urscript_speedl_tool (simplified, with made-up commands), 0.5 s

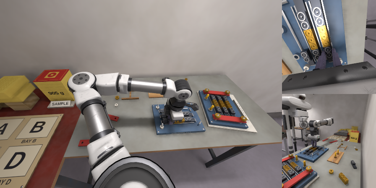R 157 508 305, -1 100 0, 6 0 -100, 20. Base. Camera 551, 0 71 70, 100 0 0

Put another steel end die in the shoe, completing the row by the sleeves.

speedl(in_tool([0.000, 0.000, 0.003, 0.00, 0.00, 0.00]), a=5)
rq_move(175)
set_base([0.000, 0.000, 0.000])
